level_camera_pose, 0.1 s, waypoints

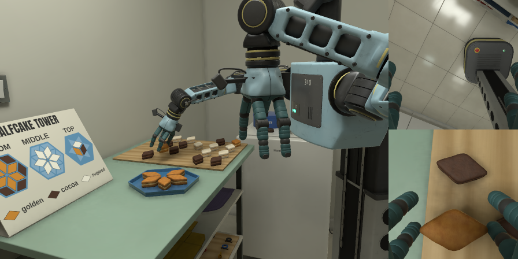R -160 339 1312, -46 88 16, 32 0 95, 70, tips 19 -43 131, 19 43 131, -19 45 131, -19 -44 131. L 120 148 566, 0 100 0, -12 0 99, 112, tips 19 66 131, 19 -66 131, -19 -66 131, -19 66 131. Base. Camera 419, -1 21 98, 100 4 0
R460585578454588516532500595070t500500500i500500500m500500500r500500500 L530537391500600500488500599112t500500500i500500500m500500500r500500500 B500500500

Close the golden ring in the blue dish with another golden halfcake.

R461582562453588508518500598070m500494501r500505500 B500501500
